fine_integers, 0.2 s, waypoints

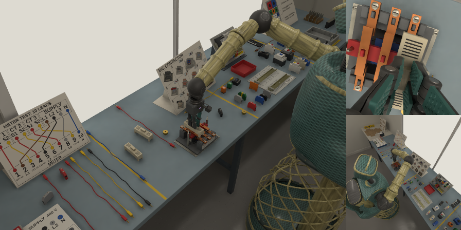R 523 437 148, 0 1 -100, -1 100 1, 12. Base. Camera -259 1376 1298, 52 -53 -67, -71 -70 0
52258,43691,14832,-231,31372,114,1167,0,0,0

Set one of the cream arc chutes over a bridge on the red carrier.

52276,43701,13210,-315,31388,5,848,3,1,-4
